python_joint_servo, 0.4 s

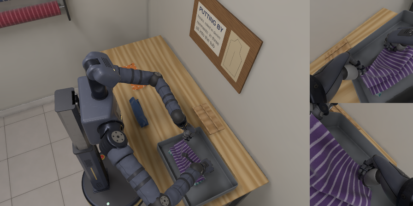R joints 60 64 -88 97 61 -29 22, 537 -294 18, 0 5 -100, 92 40 2, 0, tips 16 44 121, 21 58 124, 4 57 123, -13 59 121, -28 61 109. L joints 69 1 -84 89 46 -87 93, 481 -136 114, -23 -17 -96, -97 -7 25, 0, tips 13 -46 124, 22 -49 125, 8 -53 129, -12 -43 120, -28 -49 109. Torso joints 700. Base. Camera 109 -787 1414, 16 59 -79, 97 -25 1
right.servo_j([1.041, 1.118, -1.541, 1.698, 1.062, -0.513, 0.388])
right.gripper.move(0.000)
right.move_thumb(0.016, 0.044, 0.121)
right.move_index(0.021, 0.058, 0.124)
right.move_middle(0.004, 0.057, 0.123)
right.move_ring(-0.013, 0.059, 0.121)
right.move_little(-0.028, 0.061, 0.109)
left.servo_j([1.211, 0.022, -1.464, 1.545, 0.810, -1.516, 1.619])
left.gripper.move(0.000)
left.move_thumb(0.013, -0.046, 0.124)
left.move_index(0.022, -0.049, 0.125)
left.move_middle(0.008, -0.053, 0.129)
left.move_ring(-0.012, -0.043, 0.120)
left.move_little(-0.028, -0.049, 0.109)
torso.move(0.700)
base.move(0.000, 0.000, 0.000)

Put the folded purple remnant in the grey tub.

right.servo_j([1.043, 1.103, -1.543, 1.677, 1.076, -0.513, 0.375])
right.move_thumb(0.017, 0.051, 0.120)
right.move_index(0.021, 0.054, 0.123)
right.move_middle(0.004, 0.056, 0.124)
right.move_ring(-0.013, 0.056, 0.121)
right.move_little(-0.028, 0.058, 0.109)
left.servo_j([1.210, 0.021, -1.464, 1.540, 0.810, -1.514, 1.617])
left.move_thumb(0.020, -0.080, 0.105)
left.move_index(0.018, -0.028, 0.114)
left.move_middle(0.005, -0.037, 0.119)
